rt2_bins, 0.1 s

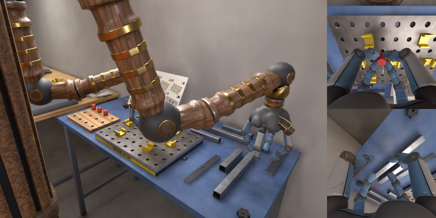R 574 -488 1005, 0 0 -100, 0 100 0, 59, tips 0 -40 179, 39 0 179, 0 40 179, -40 0 179. L 451 -4 974, 0 1 -100, -71 71 1, 22, tips 0 20 179, 20 0 179, 0 -22 179, -22 0 179. Base. Camera -163 -663 1454, 69 61 -39, 67 -74 1

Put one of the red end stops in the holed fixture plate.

0 128 128 128 128 128 128 177 128 128 128 128 128 128 128 128 128 128 128 128 124 109 127 128 128 128 245 128 128 128 128 127 128 128 128 128 127 128 129 128 128 128
